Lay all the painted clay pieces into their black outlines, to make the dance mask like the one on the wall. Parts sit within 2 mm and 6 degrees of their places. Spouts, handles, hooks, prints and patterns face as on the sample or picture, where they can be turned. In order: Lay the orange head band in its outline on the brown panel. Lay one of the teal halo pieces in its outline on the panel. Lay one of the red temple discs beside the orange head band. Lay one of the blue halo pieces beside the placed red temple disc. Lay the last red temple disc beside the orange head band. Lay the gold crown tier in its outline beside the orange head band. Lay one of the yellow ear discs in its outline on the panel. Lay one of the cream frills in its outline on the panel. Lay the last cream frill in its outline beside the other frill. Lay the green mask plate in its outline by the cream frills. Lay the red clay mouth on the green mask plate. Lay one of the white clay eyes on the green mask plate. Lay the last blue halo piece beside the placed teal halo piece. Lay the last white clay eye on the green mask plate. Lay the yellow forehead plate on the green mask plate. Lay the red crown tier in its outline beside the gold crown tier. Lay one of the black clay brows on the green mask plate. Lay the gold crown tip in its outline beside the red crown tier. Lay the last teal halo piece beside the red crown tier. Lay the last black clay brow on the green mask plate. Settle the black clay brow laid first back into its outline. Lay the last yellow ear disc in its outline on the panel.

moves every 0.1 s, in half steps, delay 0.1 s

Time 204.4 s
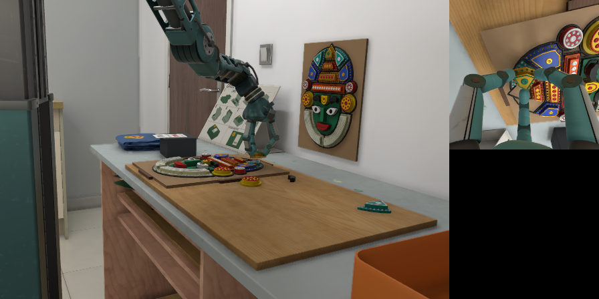C511 R527561552500600500402500521035t500475652i523513652m478513652e481486498

R499498498e498510496
Re498516496
Re498522496
Re498528496
Re498534496
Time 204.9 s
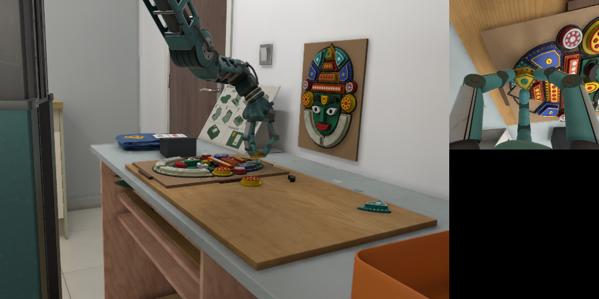C511 R527560552500600500402500521035t500475652i523513652m478513652e480491497

Re498538496
Re499540498
R502498499e499542498
Re500542500
R500498500i495498498m505499498e501540502
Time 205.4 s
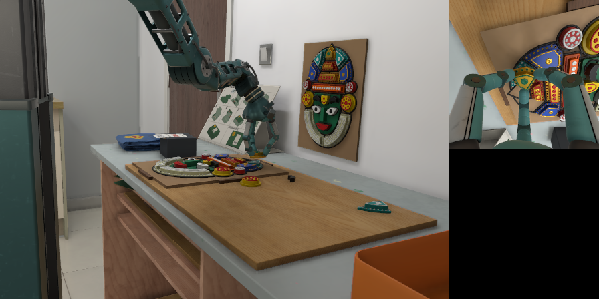C511 R527560552500600500402500521035t500475652i523513652m478513652e480502496

Ri495498498m505499498e501538502
Ri495498498m505499498e502536504
R500500500m505498498e502536504
Rm505498498e502536506
Ri495498499m505498499e504536505
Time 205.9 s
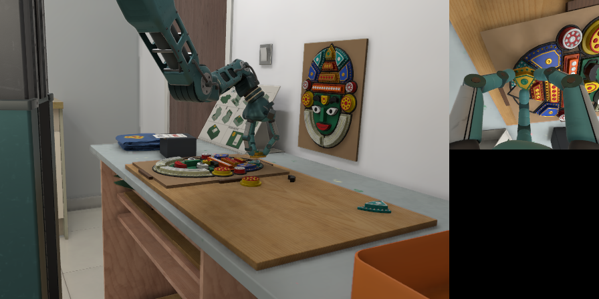C511 R527560552500600500402500521035t500474652i523513652m478513652e480512497

Ri495498499m505498499e502530506
R500500500i495498499m505498499e502522506
Ri495498498m506498498e502514504
R500502500i495498498m506498498
Ri495498498m506498498e501506502
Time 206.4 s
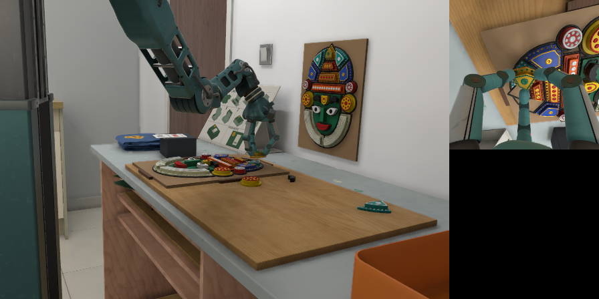C511 R527560552500600500402500521035t500474652i523513652m478513652e480517498

Rt500502499i495498498m505498498
Ri495498498m506498498
Ri495498498m505498498
Ri495498498m505498498
Ri496498498m505498498
R498500505500492500500m505498498
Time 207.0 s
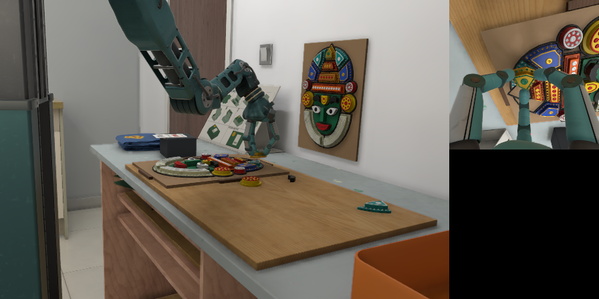C511 R527560552500600500402500521035t500474652i523513652m478513652e480518498

R498500516500480500500i495498499m505498498
R494502535500460500500i495498499m505499498
R490504552498438501500i495498499m505499498
R489508559500430500500t500503499i495498498m505498498
R490512557502434499500t500504499i494498498m506498498
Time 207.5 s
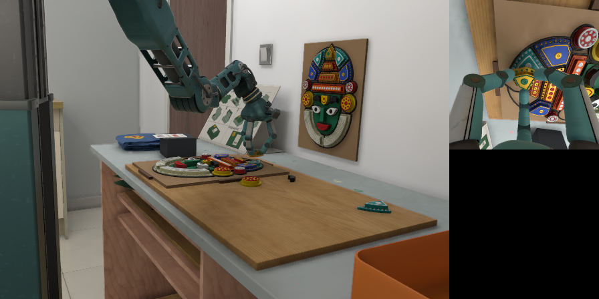C511 R526561562500600499402500480035t500474652i523513652m478513652e480516500

R492518541502452499500i494497498m507498498
R495520524503470501500t500505499i493497498m507497498
R498514512501486502500t500504499i494498498m507498498
Rt500502499i495498498m505499498
R500500500502500499500i495498498m505499498
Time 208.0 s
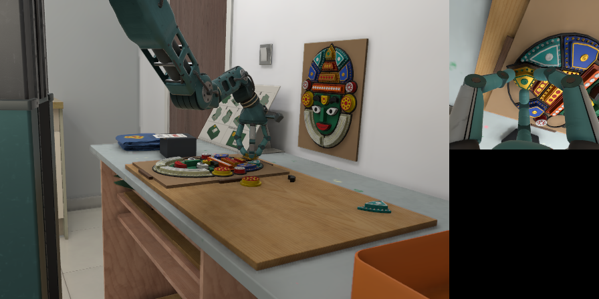C511 R524565568500600499410499456035t500474652i523513652m478513652e480515501

Ri495498498m505499498
Rt500503499i496498498m505498498
R500500500i496498499m505498499
R500506500500502500500i496498499m505498499
R498512501500504500500i495498499m505498499
